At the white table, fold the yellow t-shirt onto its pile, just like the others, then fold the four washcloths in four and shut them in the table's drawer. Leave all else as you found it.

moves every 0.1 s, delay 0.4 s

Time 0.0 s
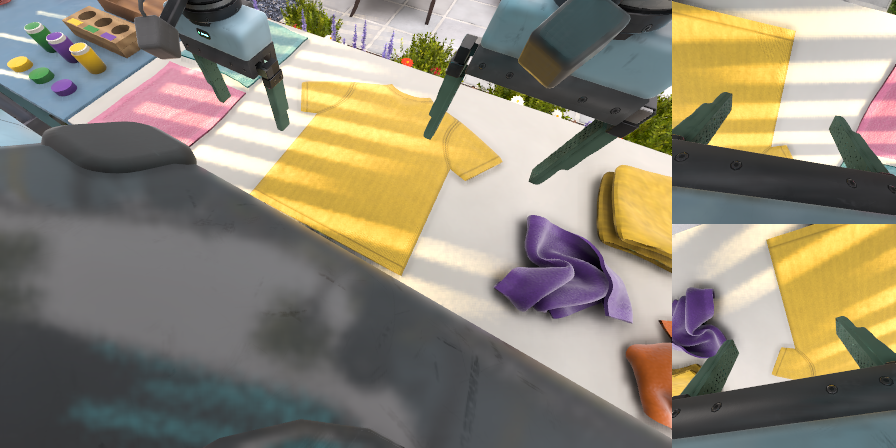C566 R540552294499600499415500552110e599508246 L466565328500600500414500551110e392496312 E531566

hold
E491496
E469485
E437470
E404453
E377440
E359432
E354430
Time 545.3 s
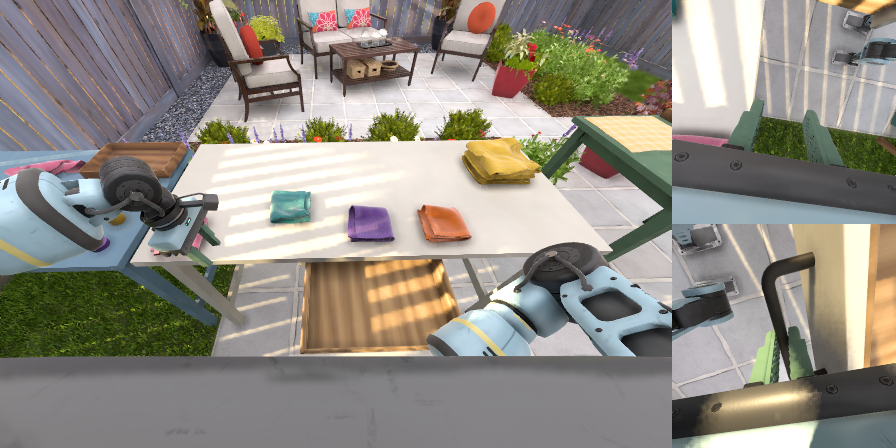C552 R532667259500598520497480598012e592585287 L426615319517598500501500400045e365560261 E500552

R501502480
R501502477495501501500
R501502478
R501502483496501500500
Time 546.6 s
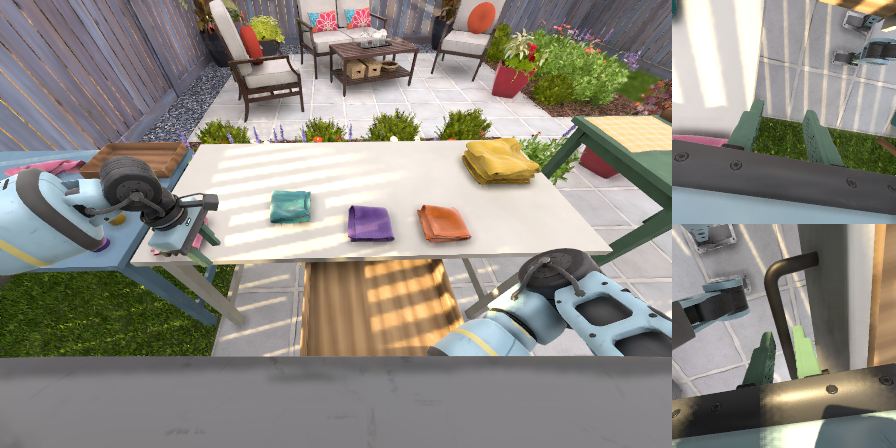C551 R532667253499599516497484599030e591586287 L426615319517599500501500400045e365560262 E500552

R492472499491500499500e497480512
R493472504489500500503e501475513
R495474507489500500500e505474511
R498484505493500500500
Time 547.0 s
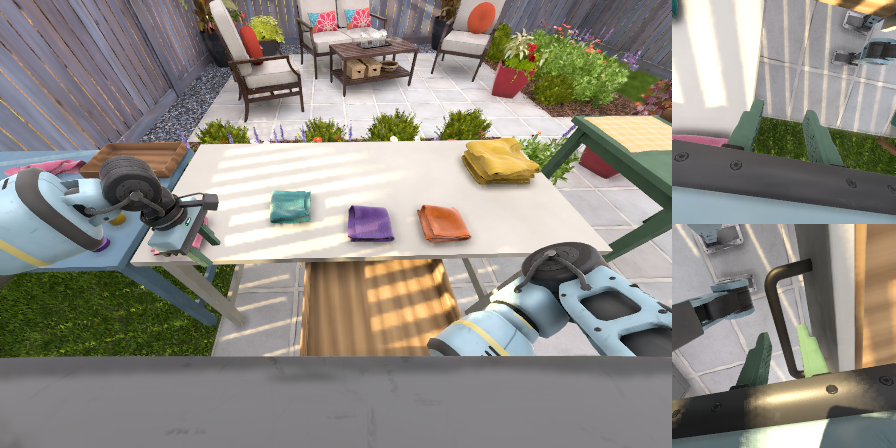C551 R530660253499600509497491600030e591582290 L426615319517599500501500400045e365560262 E500552

hold
hold
hold
hold
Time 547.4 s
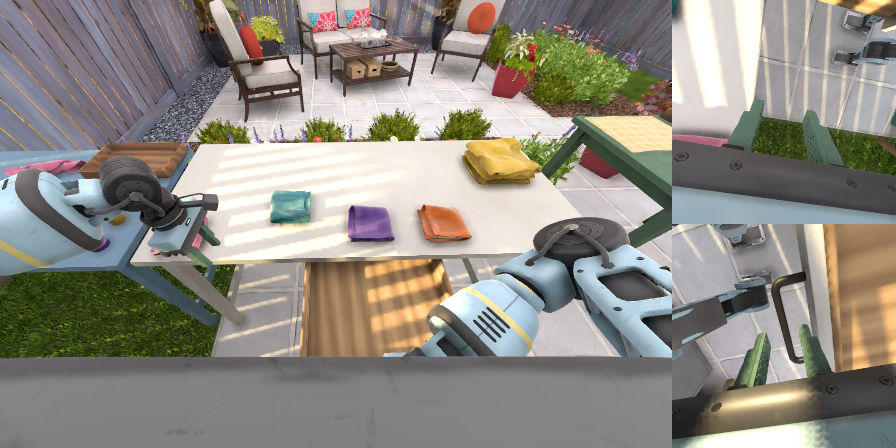C552 R527648254500600494498506600033e592572294 L426615319517599500501500400045e365559262 E500552

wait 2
R506492519499504500500
R512483537499509500503
R517480544499511500500
R519482542499511500500e530469491
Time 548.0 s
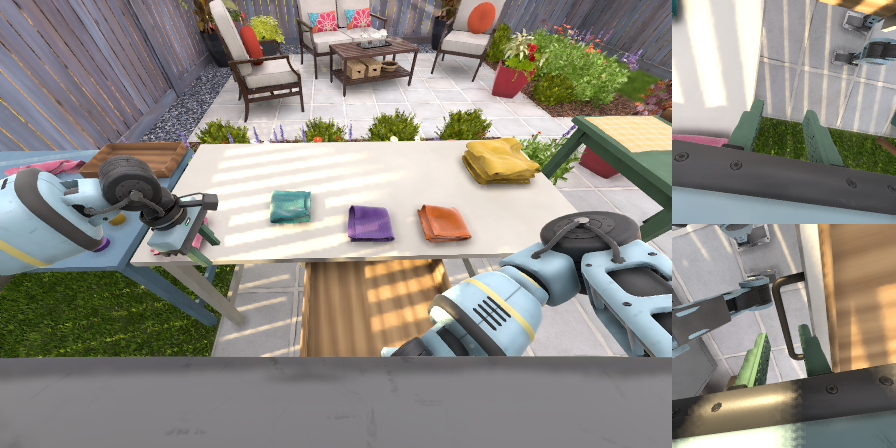C551 R527648254500600493498507600033e592572294 L426615319517599500501500400045e365560262 E500552

R519483540500512500500
R521484538501514501500
R524485536501516502500
R526485535501517502504
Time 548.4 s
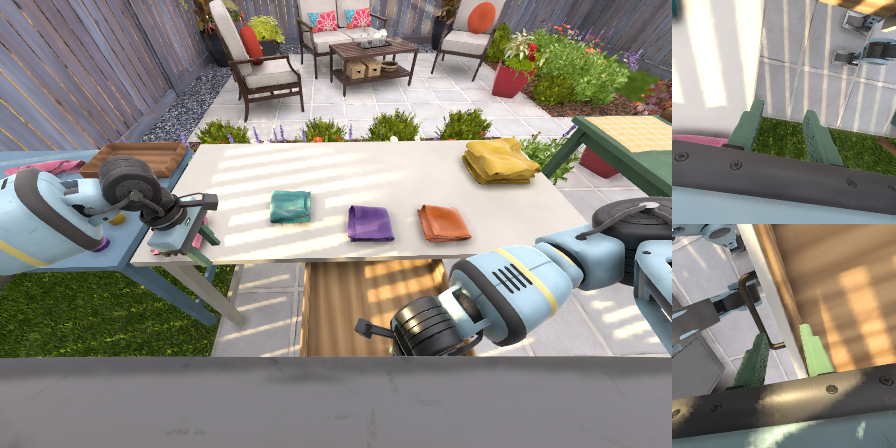C552 R533640271498600492512508599036e605559291 L426615319517598500501500400045e365560262 E500552

R528486534502517502500
R529487533502517502500e524486477
R531489533502517502500e521488478
R531491534502517502503e519491479
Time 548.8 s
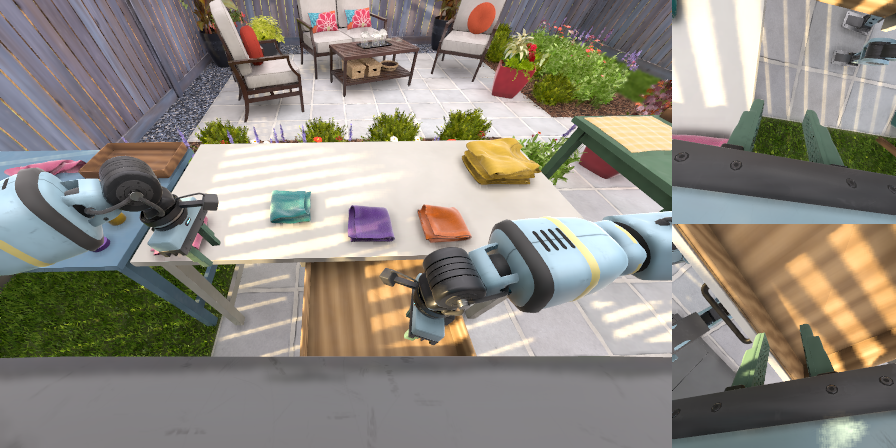C551 R543633288494600494535508593040e618552283 L426615319517598500501500400045e365560262 E500552

R531494534501517503500
R531494536501518503500
R533496537501517503500
R534496538502517503500
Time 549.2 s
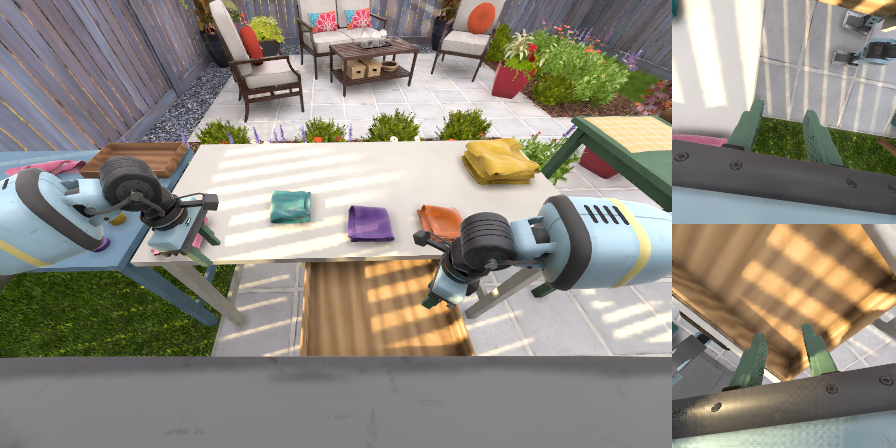C551 R557629302490599499557507582043e628547273 L426615319517598500501500400045e365560262 E500552

R535496538502517503500
R536497539501517503504
R535497539501517504500e500498500
R533497539501517504504
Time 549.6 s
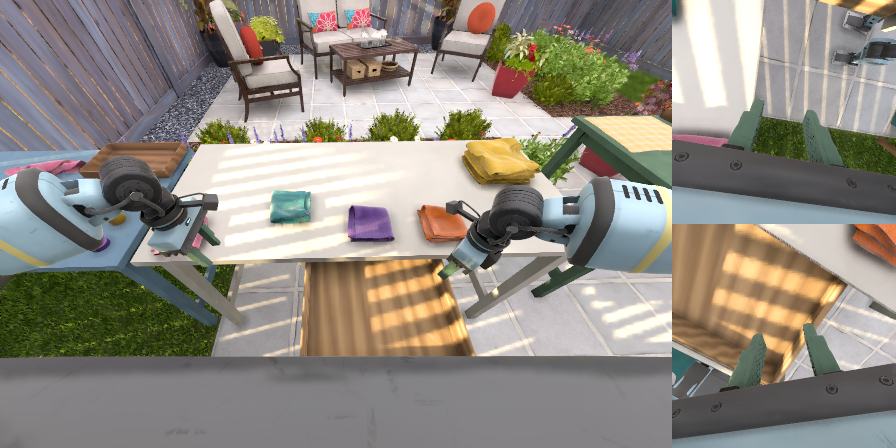C551 R571626318485599504576509564043e632546267 L426615319517598500501500400045e365560262 E500552

R529497538502517503500
R525500535502517503500
R521501534501516503500
R517503533501514502500
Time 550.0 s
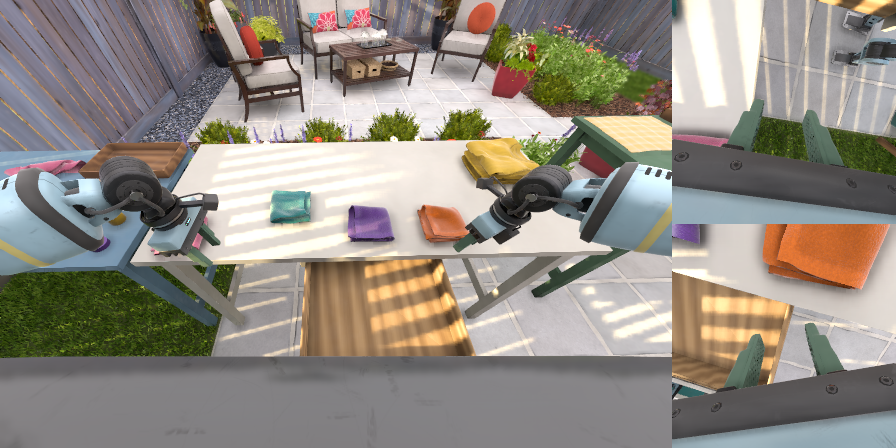C551 R586625335481598509590513542047e632546267 L426615319517599500501500400045e365560262 E500552

R514508531501513501503
R513513530501512502500
R510517528501512502500
R508518525501511501500
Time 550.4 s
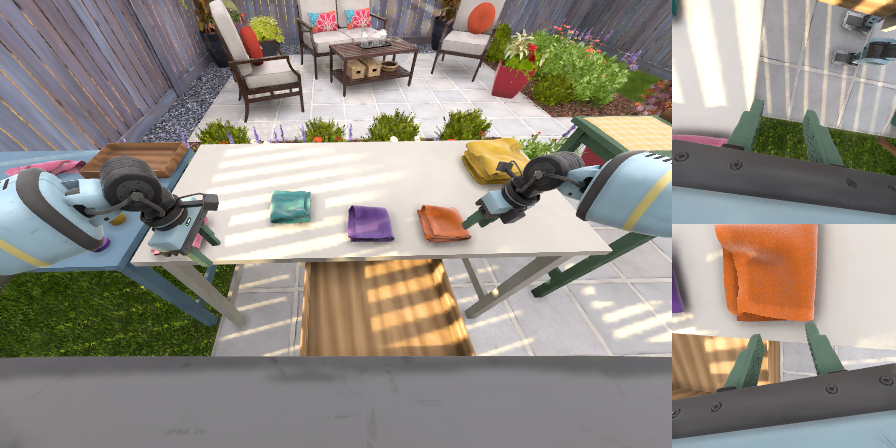C551 R596625350480597516597517520047e628548272 L426615319517599500501500400045e365560262 E500552

R504512515501507500500
R501504505
hold
R500500500500500500500
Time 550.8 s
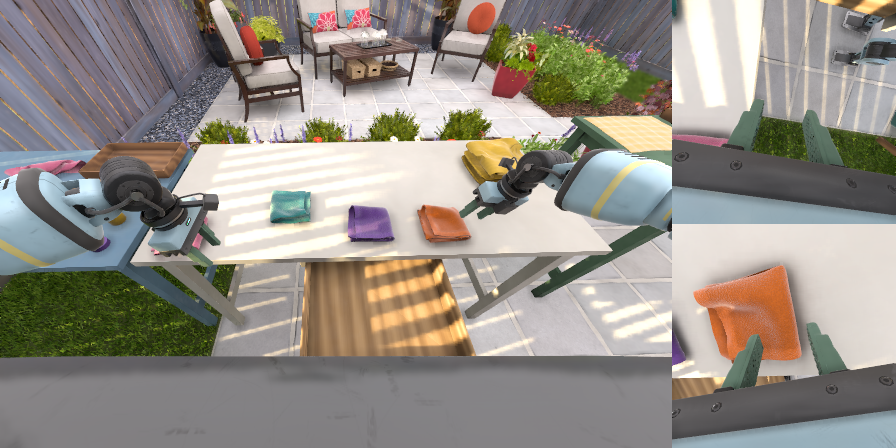C551 R601632362481596520598519503050e621554280 L426615319517599500501500400045e365560262 E500552

hold
hold
R499504499
R499508499
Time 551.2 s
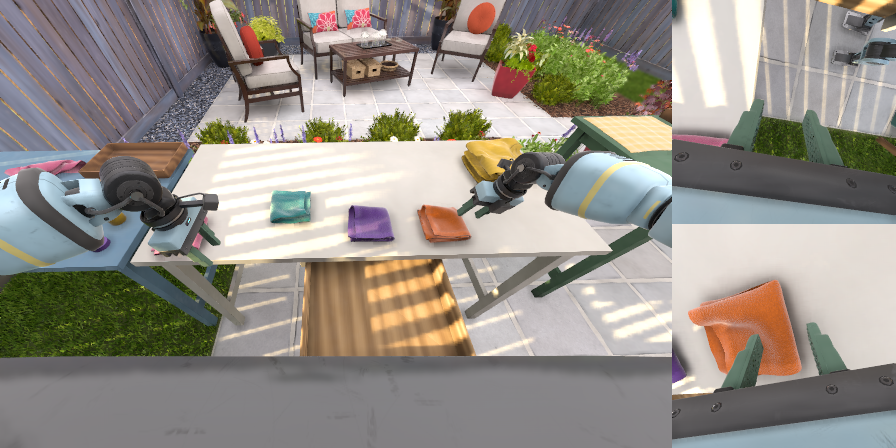C551 R601633364481596521598519501050e620554281 L426615319517599500501500400045e365560262 E500552

R498512499
R498514499
R499514499500500499500
R500512500
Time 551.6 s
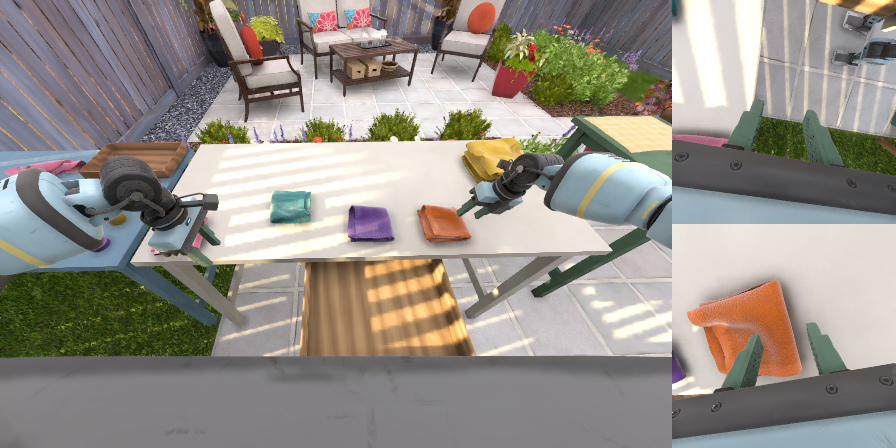C551 R601635364481596521598519501050e620555281 L426615319517599500501500400045e365560262 E500552

R500511500e496502503
R500509500
R499506500
R499504500
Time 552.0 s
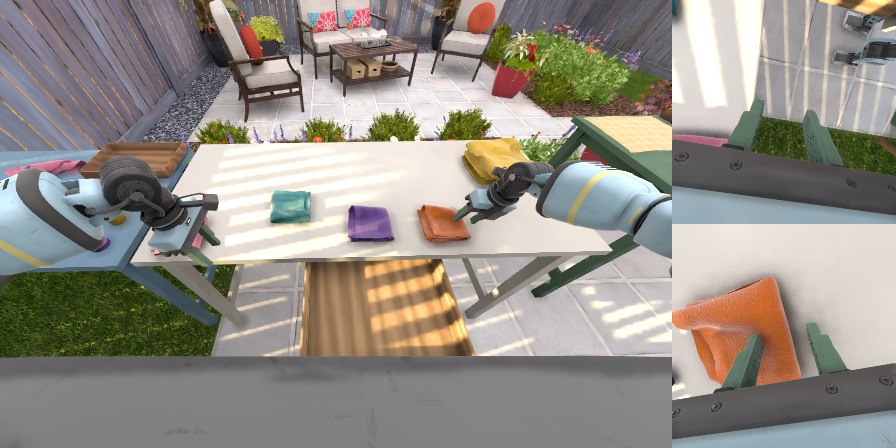C551 R600641363482596521598518500050e618558282 L426615319517599500501500400045e365560262 E500552

R500502500
hold
hold
R498502500500500503495
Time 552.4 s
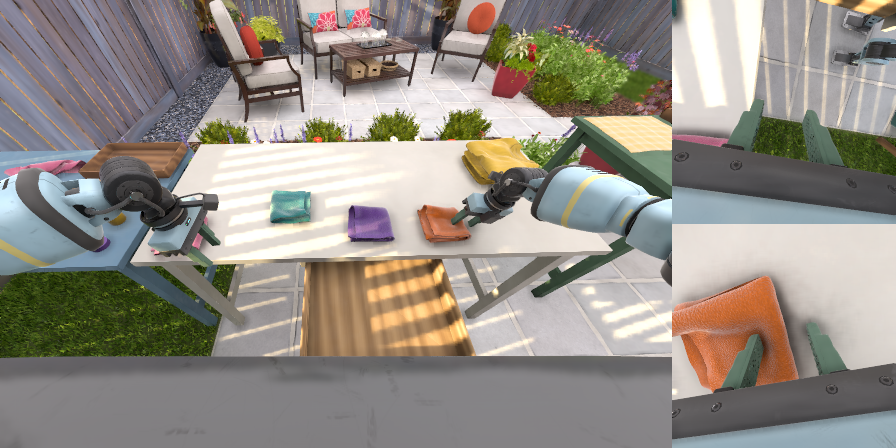C551 R600643363482596521598518500050e617559282 L426615319517599500501500400045e365560262 E500552

R497502500500500506500
R496502500500500506494
R495502500500500505500
R495502500500500505495
R495503500500500506500
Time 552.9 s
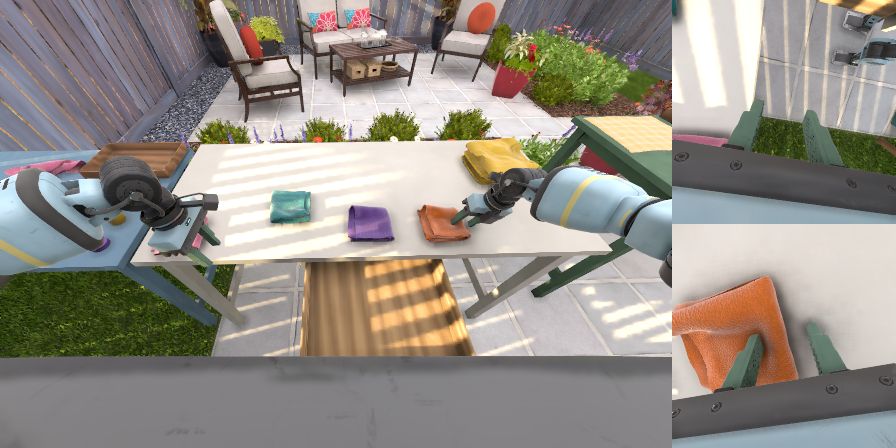C551 R599644363479596521598521500046e617560282 L426615319517598500501500400045e365560262 E500552

R496503500500500507495
R494503500500499507500
R494503500500499508494
R493504500499499509500
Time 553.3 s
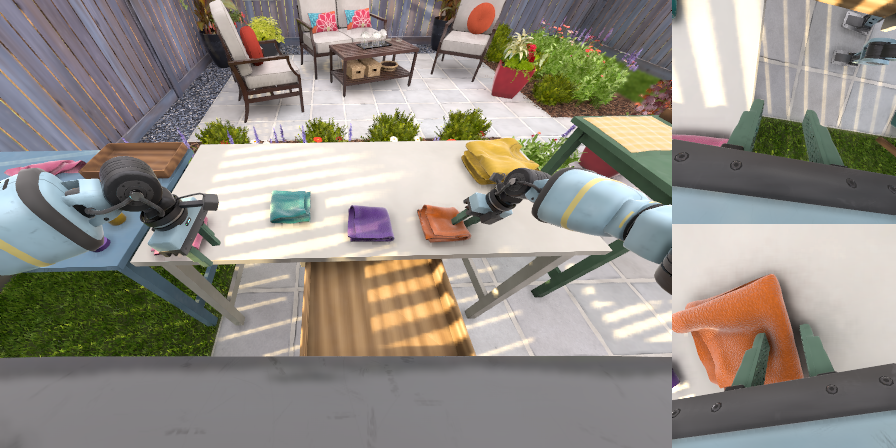C551 R598643363472594521596529500036e618561281 L426615319517599500501500400045e365560262 E500552

R495503500500500507495
R494503500500500505500
R495502501500500502494
R494502501
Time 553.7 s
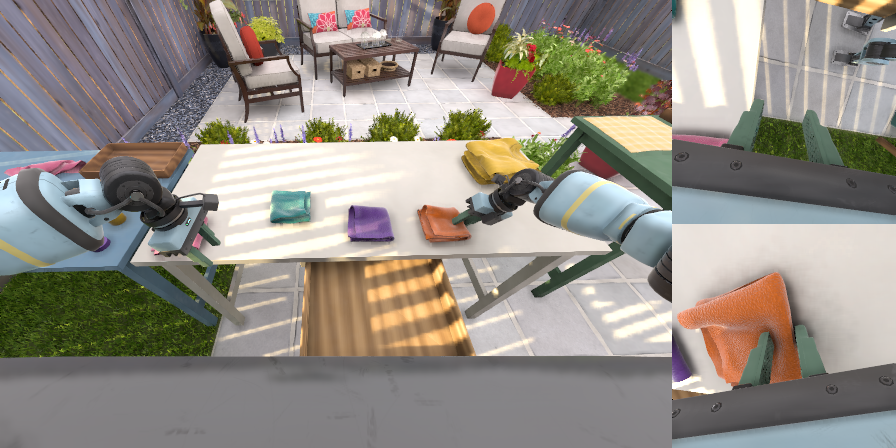C551 R597643363462590521592539500026e617564281 L426615319517599500501500400045e365560262 E500552

R497501500500500501494
R499501500
R501501500500500500496
hold
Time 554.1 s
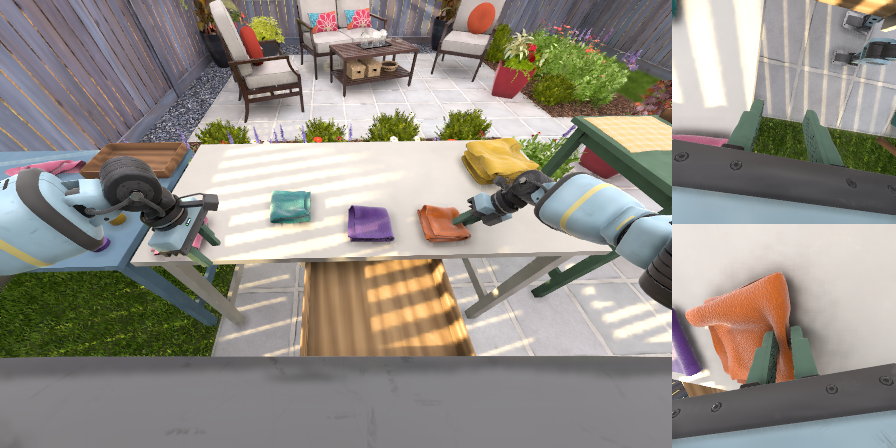C551 R596643363457588521590544500016e616565281 L426615319517599500501500400045e365560262 E500552

hold
hold
R500501500500500500496
hold
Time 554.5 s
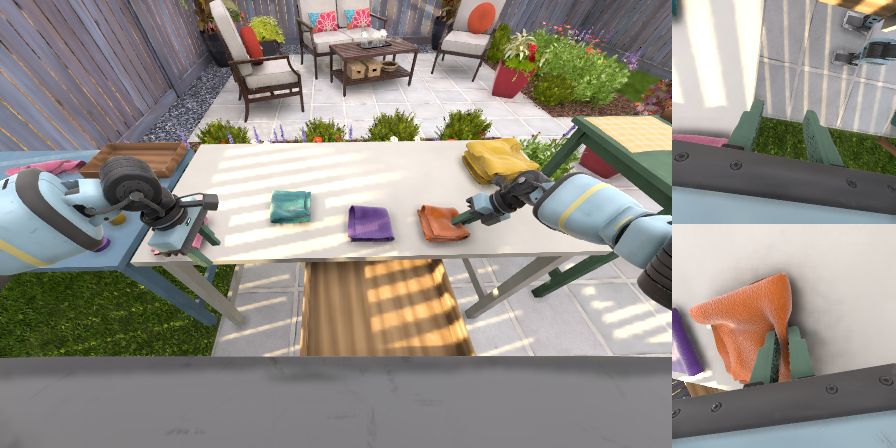C551 R595643363457588521590544500011e616565281 L426615319517598500501500400045e365560262 E500552

hold
R500498499500500499500
R500494499500500498500
R499489500500500497497
R499485500500500497497
R498484500500500497497
R497483500500500497497
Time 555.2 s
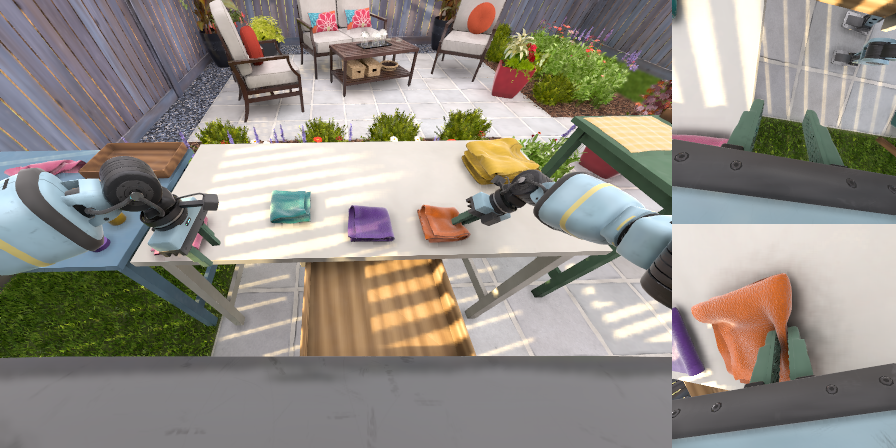C551 R595642363458588521590543500011e617564280 L426615319517599500501500400045e365560262 E500552

R495484499500500496497
R495485499500500496500
R496488499500500497500
R497492499499500498497
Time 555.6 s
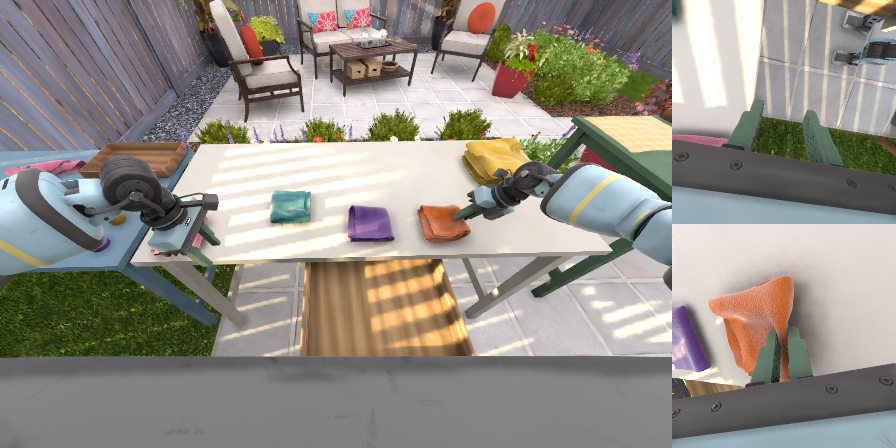C551 R594635363462590521592539500010e620559280 L426615319517599500501500400045e365560262 E500552

R498496499
hold
hold
R497494500
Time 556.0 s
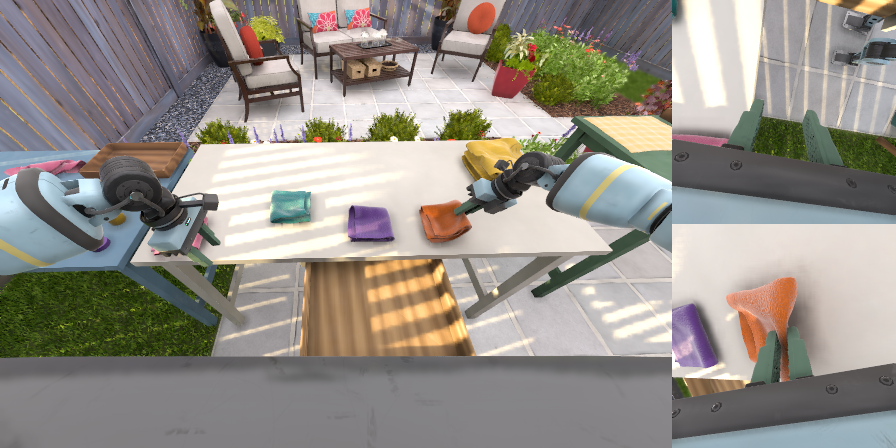C551 R592630363466592521594534500010e621555279 L426615319517599500501500400045e365560262 E500552

R495487500501500499500
R492480499
R489477497500500498500
R488476495
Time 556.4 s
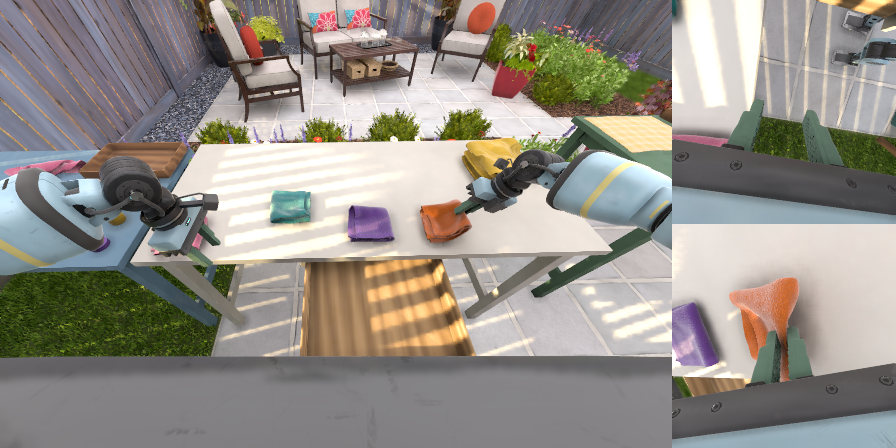C551 R591629363466592520594534500010e621554279 L426615319517599500501500400045e365560262 E500552

R487478493500500498500
R485480489e506485495
R484481483
R483483475
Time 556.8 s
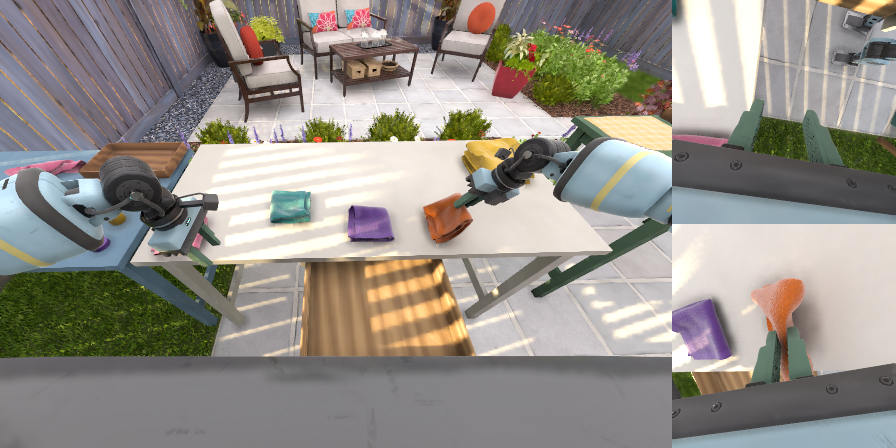C551 R587619362469593521595532500010e623549278 L426615319517598500501500400045e365560262 E500552

R482485468
R481490466
R479494466
R477499465499499501500
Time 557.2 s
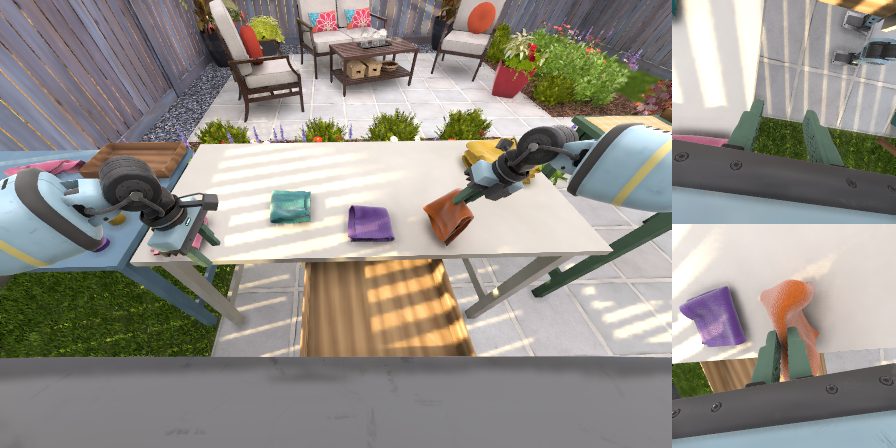C552 R580611354470593521595531500010e627544274 L426615319517598500501500400045e365560262 E500552

R476502464
R475503462500500502500e507498488
R474504462
R474504466500500502500
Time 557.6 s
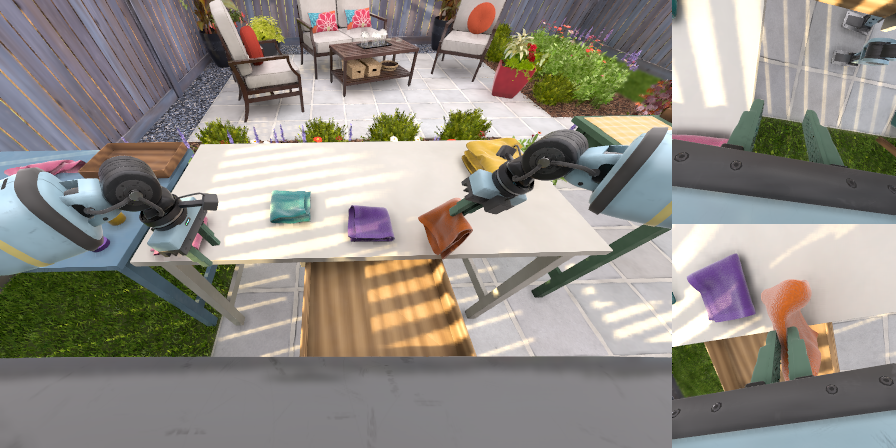C551 R571608339469593521595531501010e632542267 L426615319517598500501500400045e365560262 E500552

R473507471
R473507480499500502500
R474508487499500502500
R474510491500499502500
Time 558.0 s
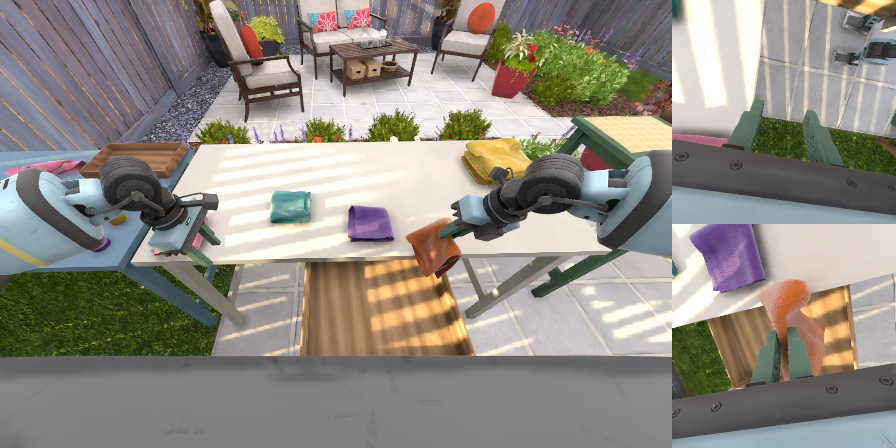C551 R560610323468592521594533500010e635543263 L426615319517598500501500400045e365560262 E500551

R474513493500500503500e488505517
R475517495500500503500
R475520496500500503500
R475522496
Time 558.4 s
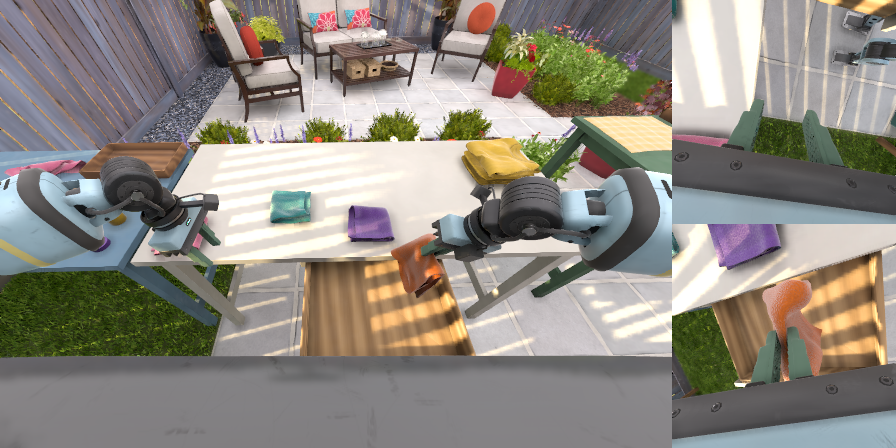C551 R548614317465591521594535501010e632545268 L426615319517599500501500400045e365560262 E500552

R475523497500500502500
R480520499500500502500
R486515500500500502500
R493508500
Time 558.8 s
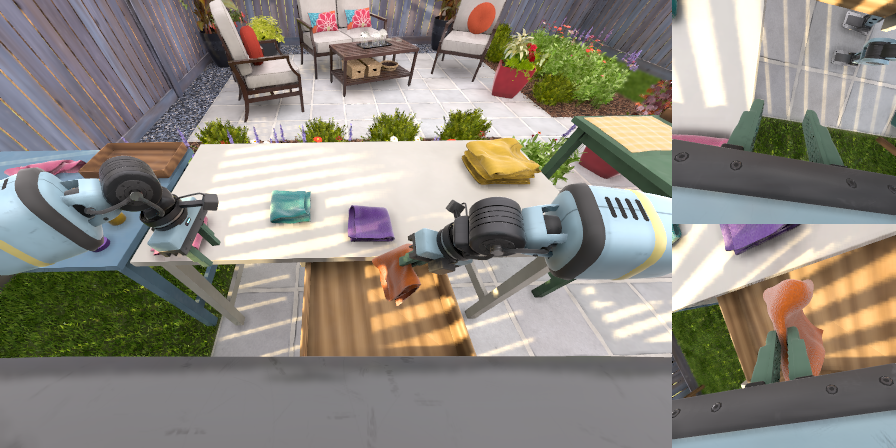C551 R537622314462590521592539500010e626549275 L426615319517599500501500400045e365560262 E500552

R498502500
hold
hold
hold
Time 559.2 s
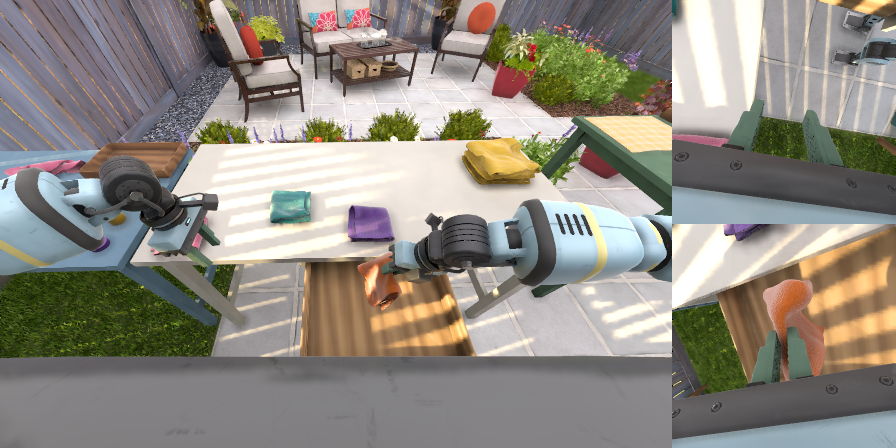C551 R531629314460589520591541500010e621555279 L426615319517599500501500400045e365560262 E500552

hold
hold
hold
hold
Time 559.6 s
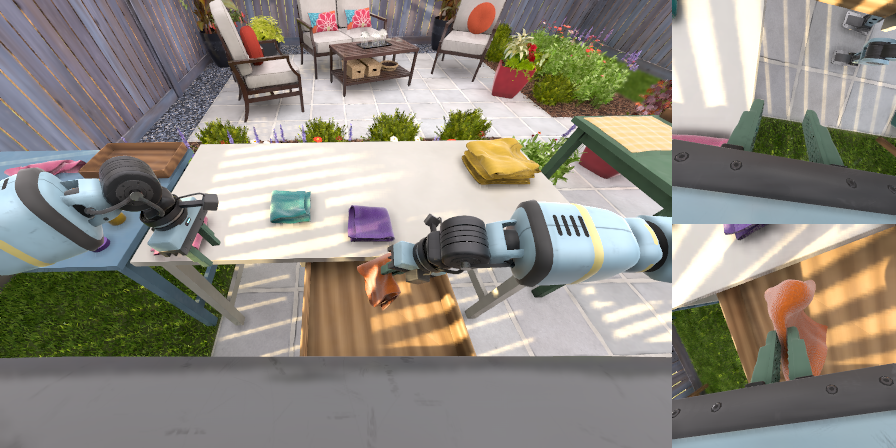C551 R530629314460589521591541500010e621555279 L426615319517599500501500400045e365560262 E500552

hold
hold
hold
hold
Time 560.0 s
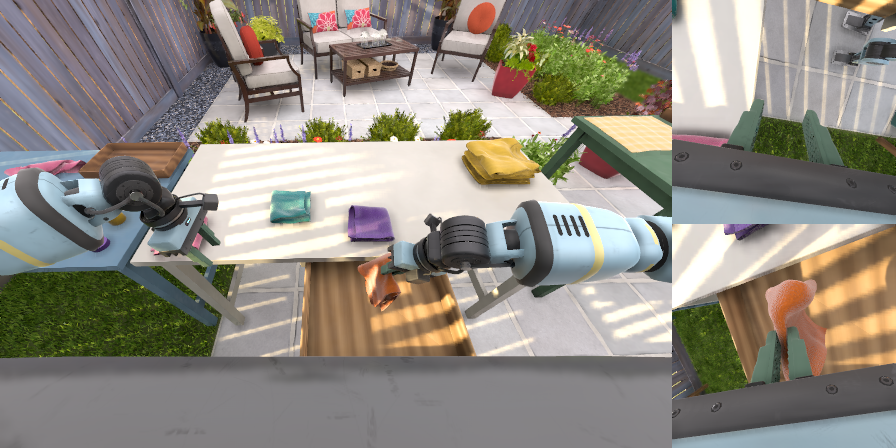C551 R531629314460589521591541500010e621554279 L426615319517599500501500400045e365560262 E500552

hold
hold
hold
hold
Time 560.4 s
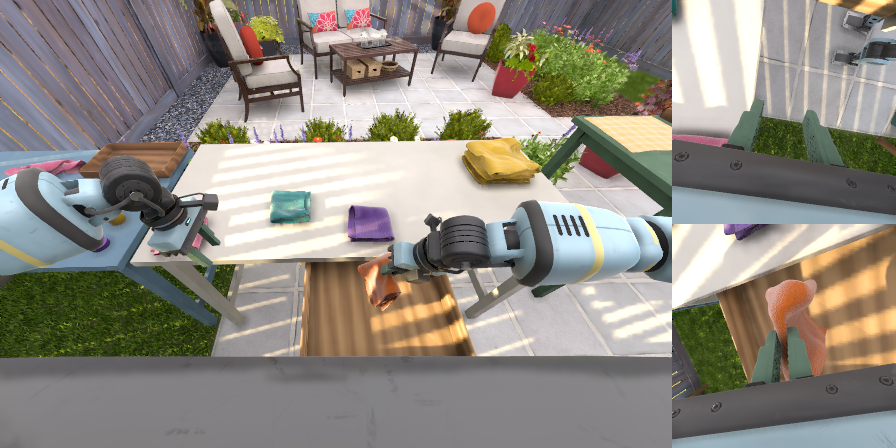C551 R531629314460589521591541500010e621554279 L426615319517599500501500400045e365560262 E500552

hold
hold
hold
R492501500500500502500e496500504
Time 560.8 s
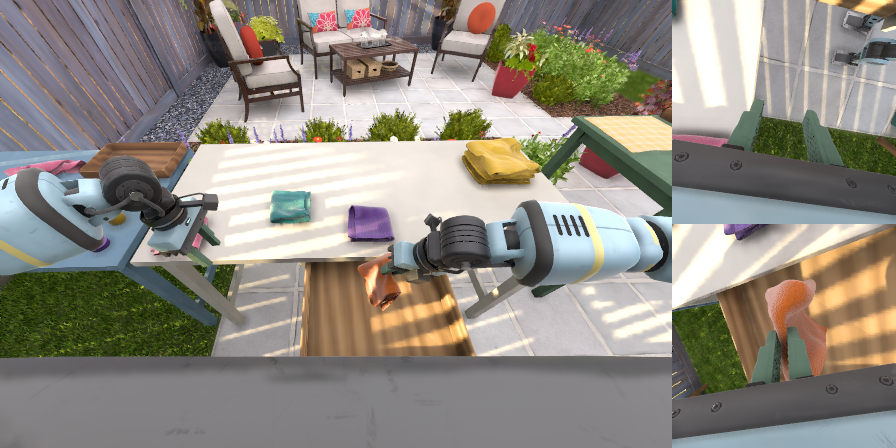C551 R531629314460589521591541500010e621554279 L426615319517599500501500400045e365560262 E500552

R484502500500500503500e491502508
R477504500500500504500e487508510
R471506499500500506500e485512511
R472507499500500506500
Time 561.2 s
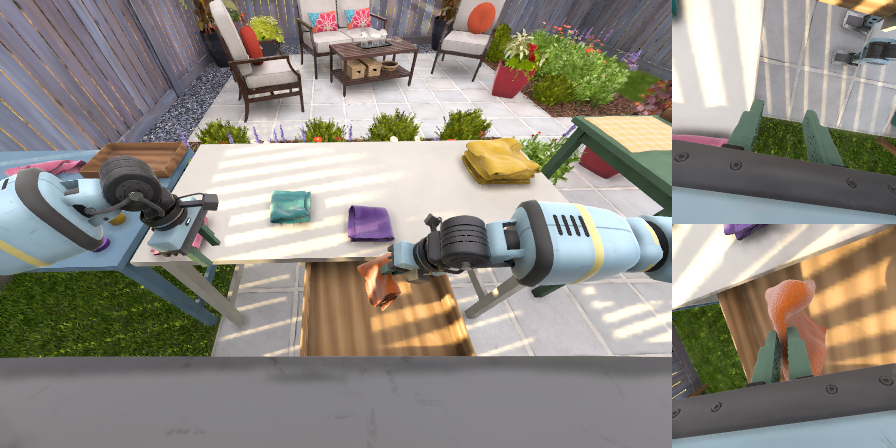C551 R529629314459589521591542500010e620555280 L426615319517599500501500400045e365560262 E500552

R475507500500500506500
R477510500500500505500
R479512500500500504500
R486511500500500504500
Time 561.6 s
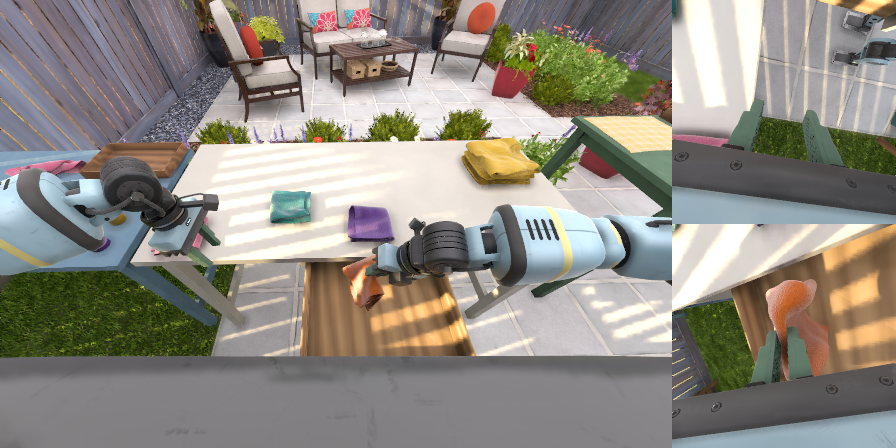C551 R518631314453586521588548500010e614559285 L426615319517599500501500400045e365560262 E500552

R495510500
R507509500501500502500
R517508500e512497492
R524508500
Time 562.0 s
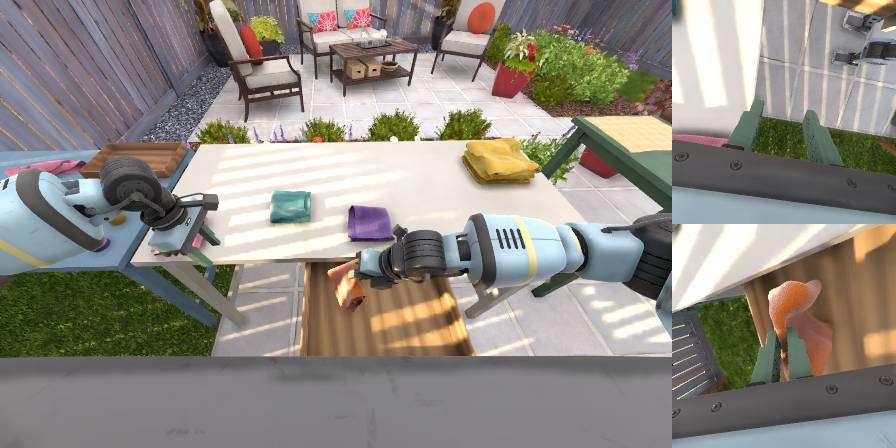C551 R510636314448583520584554500010e609566287 L426615319517599500501500400045e365560262 E500552

R525506501500500500500
R525507501
R523508501500500499500
R522509501
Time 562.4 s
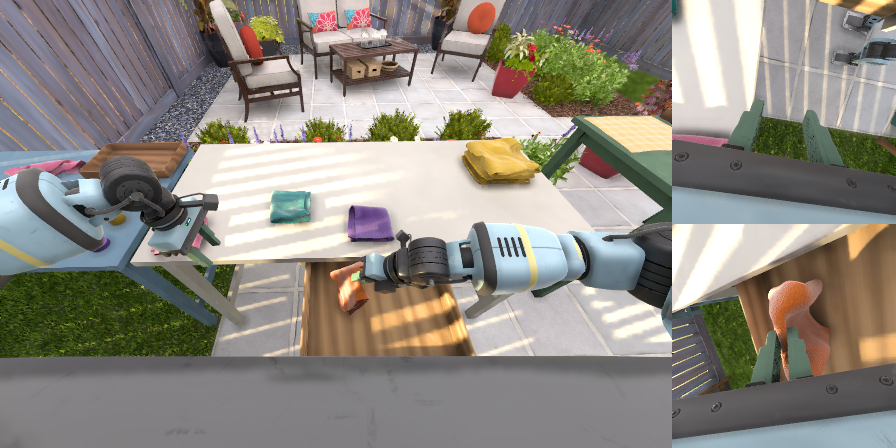C551 R515640314446582521584555501010e613565283 L426615319517599500501500400045e365560262 E500552

R521508502500500499500
R520508502500500498500e507493495
R519509502500500498500
R519510502500500497500
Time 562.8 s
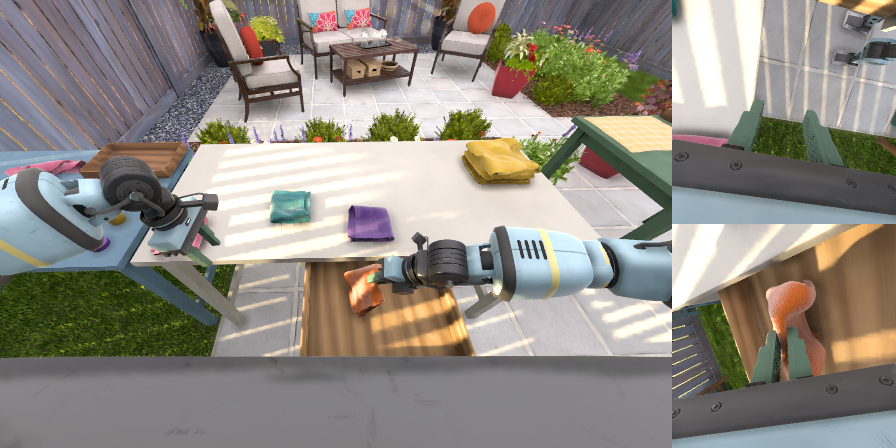C551 R526643314447582521584554500010e619564278 L426615319517598500501500400045e365560262 E500552

R518511501500500497500
R514509501500500498500
R510507501500500498500
hold
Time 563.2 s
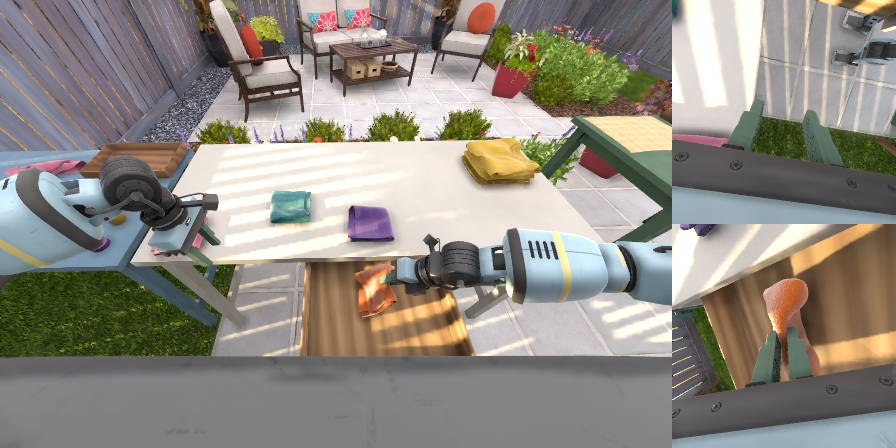C551 R535647315450584521586551500010e622562276 L426615319517598500501500400045e365560262 E500552

R501501500
hold
hold
hold
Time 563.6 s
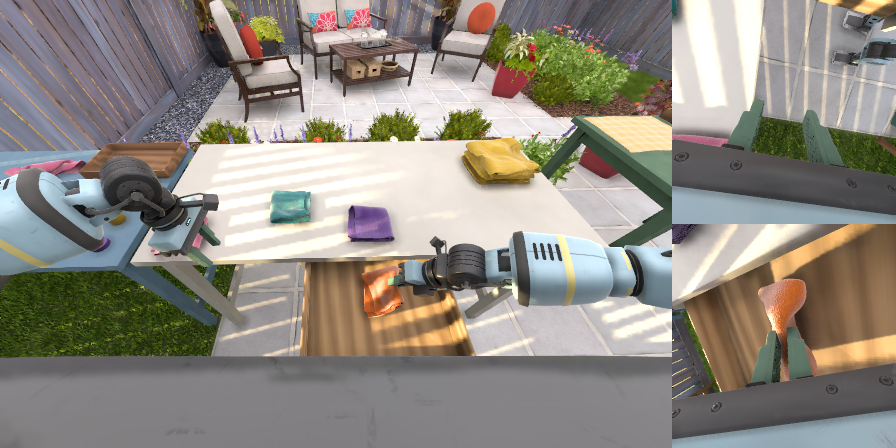C551 R539650316452585521587549501010e623562275 L426615319517599500501500400045e365560262 E500552

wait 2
R504502500500500499500
R508506501500500498500
R511510502500500497500
R513512503500500496500
R515513504500500495500
R514513504500500495497e497499504
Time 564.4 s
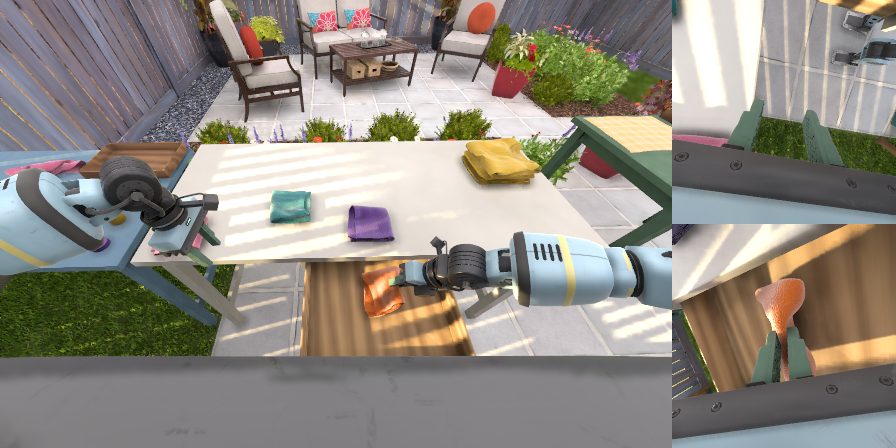C551 R541652316454586521588547500010e624562275 L426615319517598500501500400045e365560262 E500552

R514513506500500495500
R513513508500500494500
R513514508500500494500
R512513507500500494500
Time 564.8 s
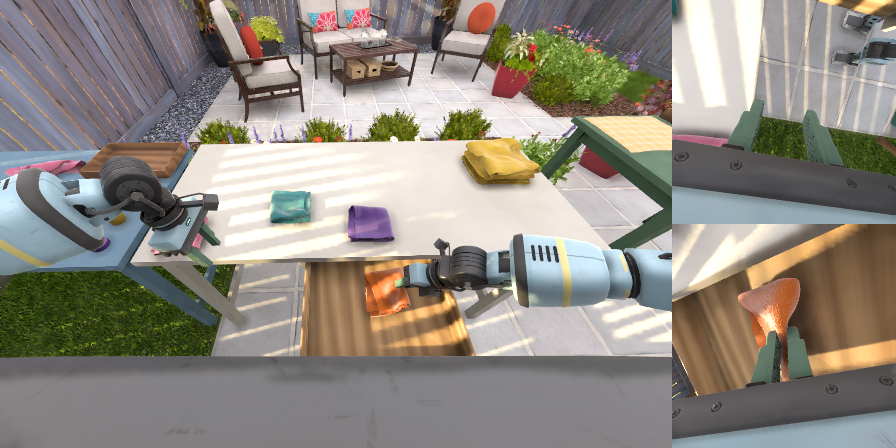C551 R547657317459589521591542500010e623563275 L426615319517599500501500400045e365560262 E500552

R511512506500500494500
R510510505500501495500
R508508504500501496500
R506506503500500497500
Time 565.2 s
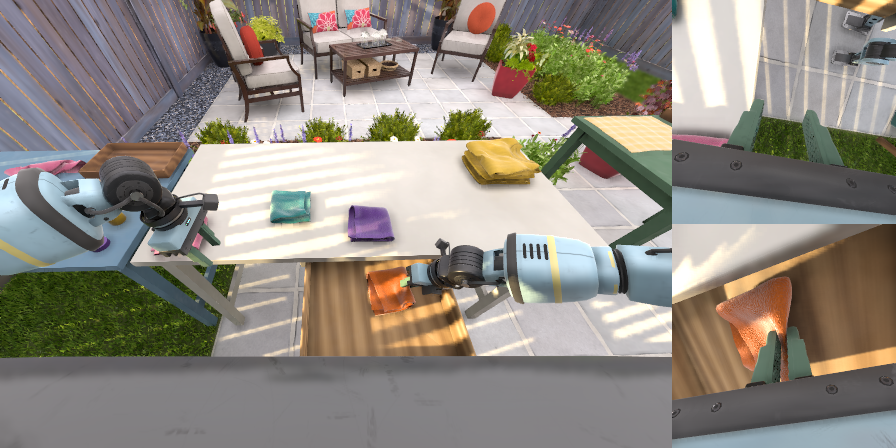C551 R552663320467592521594534501009e621564277 L426615319517599500501500400045e365560262 E500552

hold
hold
hold
hold
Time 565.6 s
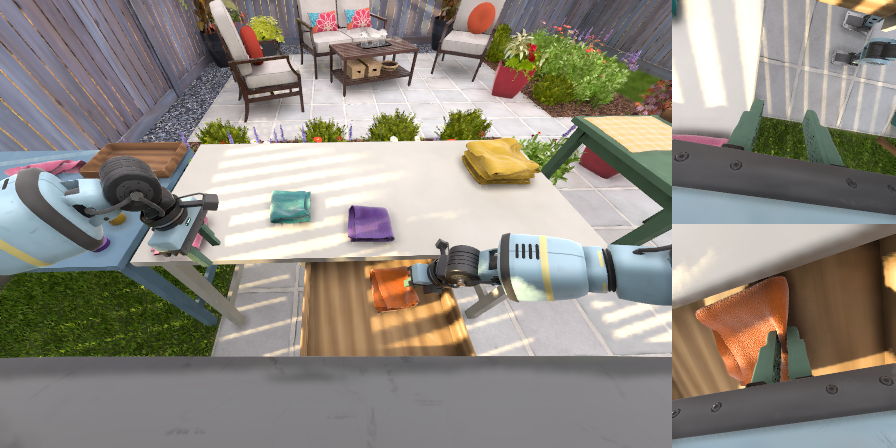C551 R556667322473594521596528500009e619565278 L426615319517599500501500400045e365560262 E500552

R506501503500500498500
R510503506500500496503
R509502505
R505500501500500499512
R505499500
